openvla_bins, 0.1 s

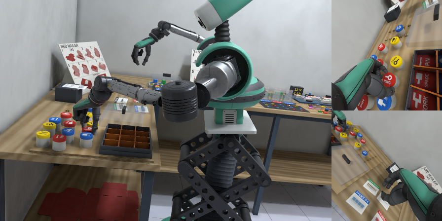R -128 -244 1673, -14 95 28, -94 -3 -35, 16, tips 15 31 124, 24 62 125, 6 62 125, -10 40 66, -22 39 59. L -288 65 1218, -13 95 29, 73 29 -62, 29, tips 15 -16 125, 15 -77 125, 6 -44 75, -10 -40 66, -22 -39 60. Camera 1298, 13 -95 -28

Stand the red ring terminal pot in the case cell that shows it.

128 128 128 128 128 128 43 128 128 128 128 128 128 128 128 128 128 128 128 128 128 128 128 128 128 128 128 128 31 128 127 128 128 129 128 128 128 128 128 128 128 128 128 128
